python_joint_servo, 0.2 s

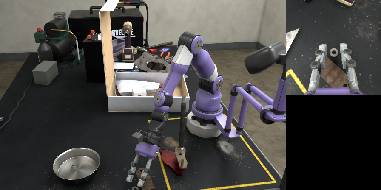R joints -34 32 120 -13 -16 164, 321 284 38, 45 56 -70, 78 -63 0, 26. Camera 385 883 658, -12 -87 -48, -99 14 0
arm.servo_j([-0.594, 0.557, 2.093, -0.221, -0.280, 2.869])
arm.gripper.move(0.026)

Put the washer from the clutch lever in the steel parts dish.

arm.servo_j([-0.589, 0.602, 2.085, -0.226, -0.316, 2.856])
